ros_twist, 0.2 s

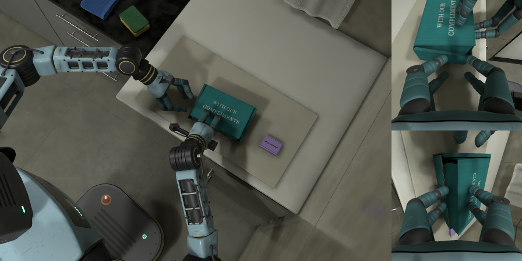R 554 -112 904, 69 19 -70, 67 17 72, 34, tips 19 -21 128, 19 29 131, -19 29 131, -19 -29 131. L 553 -2 896, 21 -74 -64, -96 -27 0, 31, tips 18 23 131, 19 -24 131, -19 -24 132, -19 23 131. Base. Camera 251 -322 2045, 22 19 -96, 67 -75 0

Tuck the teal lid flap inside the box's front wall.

right_twist: {linear: {x: 0.005, y: -0.003, z: -0.001}, angular: {x: 0.00, y: 0.00, z: 0.00}}
right_gripper: {position: 0.058}
right_thumb: {thumb_x: -0.001, thumb_y: -0.018, thumb_z: 0.000}
right_index: {index_x: 0.000, index_y: 0.000, index_z: 0.000}
right_middle: {middle_x: 0.000, middle_y: 0.000, middle_z: 0.000}
right_ring: {ring_x: 0.000, ring_y: 0.000, ring_z: 0.000}
left_twist: {linear: {x: 0.004, y: -0.002, z: -0.002}, angular: {x: 0.00, y: 0.00, z: 0.00}}
left_gripper: {position: 0.031}
left_thumb: {thumb_x: 0.000, thumb_y: 0.000, thumb_z: 0.000}
left_index: {index_x: 0.000, index_y: 0.000, index_z: 0.000}
left_middle: {middle_x: 0.000, middle_y: 0.000, middle_z: 0.000}
left_ring: {ring_x: 0.000, ring_y: 0.000, ring_z: 0.000}
cmd_vel: {linear: {x: 0.000, y: 0.000}, angular: {z: 0.00}}
